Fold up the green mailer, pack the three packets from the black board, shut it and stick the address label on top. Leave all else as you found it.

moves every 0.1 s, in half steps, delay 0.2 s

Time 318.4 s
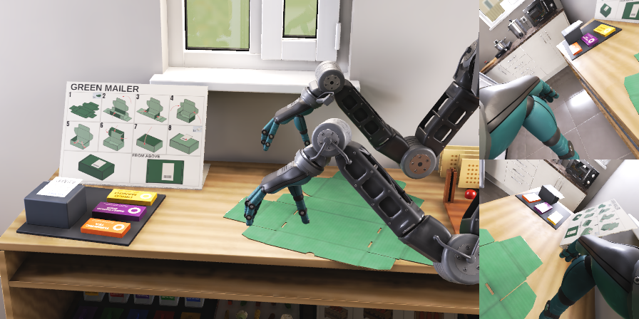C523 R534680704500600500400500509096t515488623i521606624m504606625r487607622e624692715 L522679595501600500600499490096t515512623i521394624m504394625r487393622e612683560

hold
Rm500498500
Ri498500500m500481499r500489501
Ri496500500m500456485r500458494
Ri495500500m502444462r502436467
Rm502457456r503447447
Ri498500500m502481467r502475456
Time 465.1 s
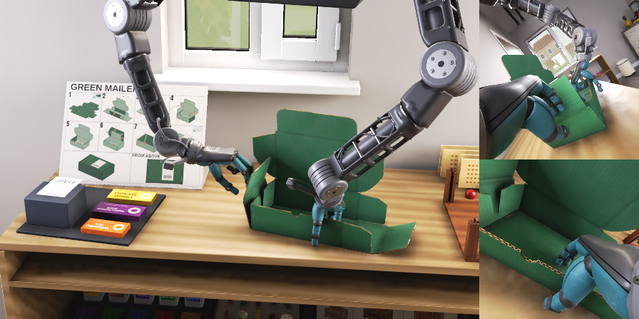C523 R550713642488599502539503592065t515507625i523583625m507591623r490540565e608599608 L502695671556582490419557514026t515474625i524433625m506433625r490460566e428595721

L528508488
L525510488500500503500
L521514490502500510500i500496501
L514516494505500518500i501494502
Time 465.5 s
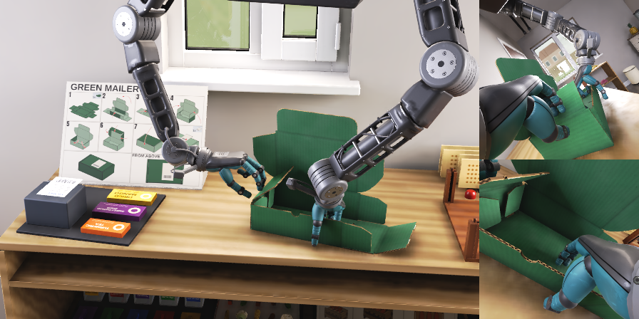C523 R550713642488599502539503592065t515507625i523583625m507591623r490540565e608599608 L511695668564576489425564513025t515474625i523436624m506433625r490460566e434600719

L506518497505500527500
L500518500506500534500i500499500
L497514500506500534500i500502499m500501501
L493514502502500524500m500504501
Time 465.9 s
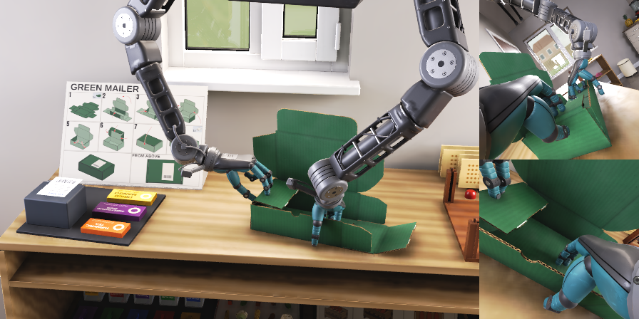C523 R550713642488599502539503592065t515507625i523583625m507591623r490540565e608599608 L514698666554583491418555514028t515474625i524431626m506432624r490460566e433600718

Lm500506502
Li499503500
Lm500507502
Lm500508501
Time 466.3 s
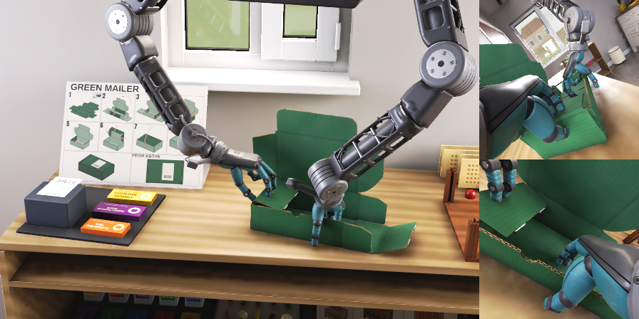C523 R550713642488599502539503592065t515507625i523583625m507591623r490540565e608599608 L514698666543590493411543515029t515474625i524431626m506428624r490460566e429598716

L490516502499502499500i500503499m500508501
L489510503497502492500m500509501
R500520492 L490504502495502487500m500509500e511508505
R500520494 L490500502497500486500m500509499
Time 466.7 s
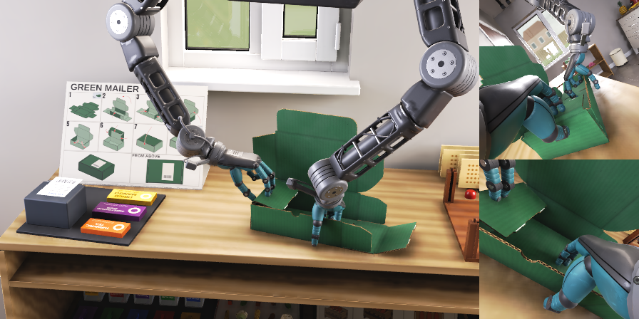C523 R550713642488599502539503592065t515507625i523583625m507591623r490540565e608599608 L514698666546588492413547515028t515474625i524433625m506429627r490460566e430598717

R501522496 L492502500497500492500i500499500m500508497
R500522497
R501522496 Lm500505497
L494504497m500503498
